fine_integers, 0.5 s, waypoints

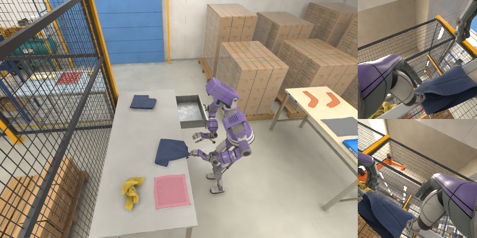R 312 -56 823, 90 25 -37, 35 10 93, 58, tips 15 10 125, 21 83 126, 4 83 126, -13 84 121. L 363 98 807, 84 -31 -45, -42 15 -89, 21, tips 14 -28 125, 21 -64 125, 4 -65 125, -12 -65 122. Base. Camera 592 1176 2262, -7 -73 -68, -100 8 1
31206,-5614,82297,13023,17107,11643,5819,1488,1028,12453,2106,8346,12559,407,8349,12560,-1300,8402,12143,36254,9821,80717,-12979,18511,-11411,2125,1449,-2804,12467,2123,-6385,12501,375,-6472,12533,-1218,-6451,12189,0,0,0

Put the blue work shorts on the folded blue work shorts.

31324,-5290,81450,12737,16777,11933,6875,1483,427,12454,2109,8952,12560,403,8951,12559,-1281,9008,12145,34633,9831,80547,-12887,17808,-11680,3732,1549,-1842,12460,2123,-7450,12505,372,-7526,12538,-1221,-7538,12196,-12,-1,0
